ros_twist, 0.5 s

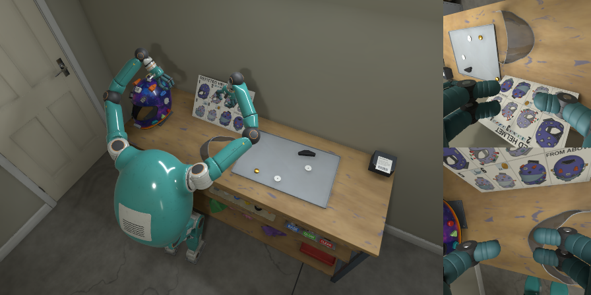R 586 -159 1119, 14 39 -91, -15 -90 -41, 32, tips 0 -25 129, 12 24 131, -12 24 131. L 501 138 1206, -6 -58 -81, 18 79 -58, 33, tips 0 26 129, 12 -24 131, -12 -24 130. Base. Camera -512 -630 2211, 56 26 -79, 36 -93 -5

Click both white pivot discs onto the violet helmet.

right_twist: {linear: {x: 0.000, y: 0.000, z: 0.000}, angular: {x: 0.00, y: 0.00, z: 0.00}}
right_gripper: {position: 0.032}
right_thumb: {thumb_x: 0.000, thumb_y: 0.000, thumb_z: 0.000}
right_index: {index_x: 0.000, index_y: 0.000, index_z: 0.000}
right_middle: {middle_x: 0.000, middle_y: 0.000, middle_z: 0.000}
left_twist: {linear: {x: 0.000, y: 0.000, z: 0.000}, angular: {x: 0.00, y: 0.00, z: 0.00}}
left_gripper: {position: 0.033}
left_thumb: {thumb_x: 0.000, thumb_y: 0.000, thumb_z: 0.000}
left_index: {index_x: 0.000, index_y: 0.000, index_z: 0.000}
left_middle: {middle_x: 0.000, middle_y: 0.000, middle_z: 0.000}
cmd_vel: {linear: {x: -0.003, y: -0.021}, angular: {z: -0.010}}
